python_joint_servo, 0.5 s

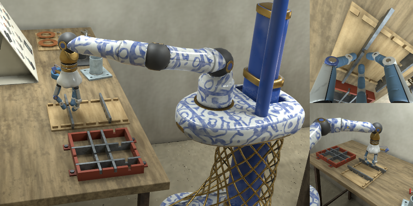R joints -22 72 -81 74 70 87 139, 608 -138 898, 0 0 -100, -99 15 0, 28, tips 0 -22 146, 19 11 147, -19 11 147. Torso joints 499. Base. Camera 1055 1457 1780, -40 -79 -46, -90 42 5
arm.servo_j([-0.383, 1.260, -1.413, 1.286, 1.227, 1.511, 2.420])
arm.gripper.move(0.028)
arm.move_thumb(0.000, -0.022, 0.146)
arm.move_index(0.019, 0.011, 0.147)
arm.move_middle(-0.019, 0.011, 0.147)
torso.move(0.499)
base.move(0.000, 0.000, 0.000)

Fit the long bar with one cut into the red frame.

arm.servo_j([-0.386, 1.271, -1.403, 1.298, 1.236, 1.494, 2.413])
arm.gripper.move(0.024)
arm.move_thumb(0.000, -0.020, 0.146)
arm.move_index(0.016, 0.009, 0.147)
arm.move_middle(-0.016, 0.009, 0.147)
